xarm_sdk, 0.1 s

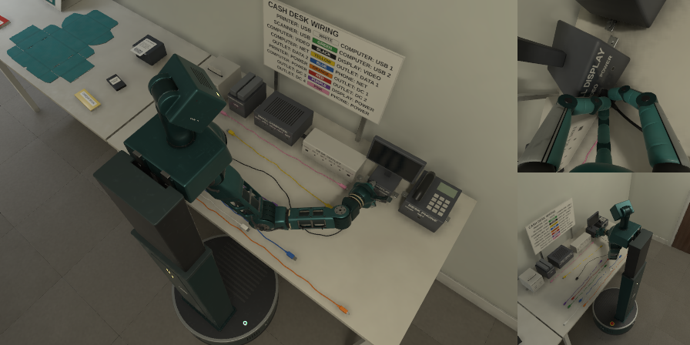R 520 -361 55, 72 -5 -70, -69 7 -72, 8, tips 0 3 140, 14 8 150, -15 9 151. Base. Camera -262 -474 1292, 41 34 -85, 62 -79 -3
arm.set_servo_cartesian([519.5, -360.5, 54.8, -134.2, 0.9, -94.9])
arm.set_gripper_position(47)
arm.move_thumb(0.0, 3.0, 140.1)
arm.move_index(14.1, 8.2, 150.3)
arm.move_middle(-15.5, 8.9, 150.5)
base.move(0.0, 0.0, 0.0)

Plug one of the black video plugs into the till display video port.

arm.set_servo_cartesian([528.0, -360.5, 52.8, -134.0, 0.9, -94.9])
arm.set_gripper_position(60)
arm.move_thumb(0.0, 3.2, 139.7)
arm.move_index(-16.3, -9.5, 126.5)
arm.move_middle(14.8, -8.4, 127.5)
